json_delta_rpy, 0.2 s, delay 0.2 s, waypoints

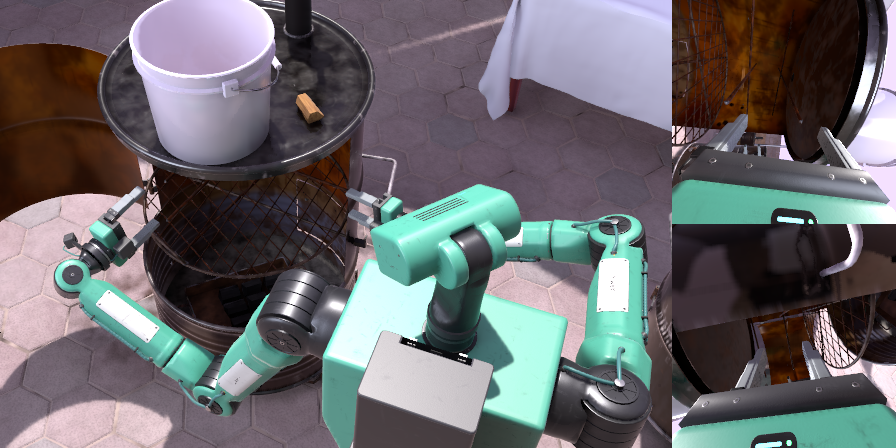R 534 310 759, 31 94 -13, -3 -13 -99, 53. L 315 701 807, 95 -29 15, -14 6 99, 104. Camera -634 -56 2065, 63 22 -75, 35 -94 2

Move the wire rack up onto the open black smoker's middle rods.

{"right": {"position": {"x": -5.5, "y": 25.9, "z": -32.0}, "rotation": {"roll": 6.1, "pitch": -1.1, "yaw": -4.7}}, "left": {"position": {"x": 32.5, "y": 55.2, "z": -55.0}, "rotation": {"roll": 2.6, "pitch": 6.7, "yaw": 3.4}}}
